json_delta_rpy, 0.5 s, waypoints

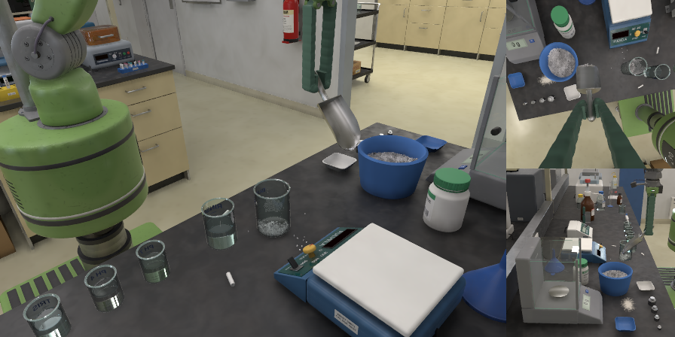R 541 -434 282, 0 3 -100, -100 7 0, 18. Camera -141 -1017 547, 54 68 -49, 76 -65 -7

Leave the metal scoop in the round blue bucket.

{"arm": {"position": {"x": 51.8, "y": -20.1, "z": -18.1}, "rotation": {"roll": -4.5, "pitch": 0.0, "yaw": 19.0}, "grip": 0.00}}
